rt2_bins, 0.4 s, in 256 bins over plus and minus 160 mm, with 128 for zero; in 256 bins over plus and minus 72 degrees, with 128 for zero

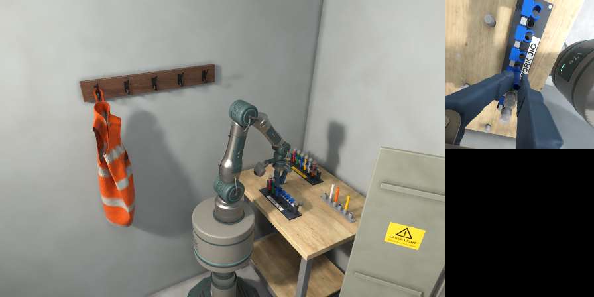R 364 97 126, 0 0 -100, -98 -18 0, 13. Base. Camera -385 -1270 1218, 25 84 -49, 96 -29 0

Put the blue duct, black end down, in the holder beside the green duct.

0 128 128 125 128 128 128 176 128 128 128
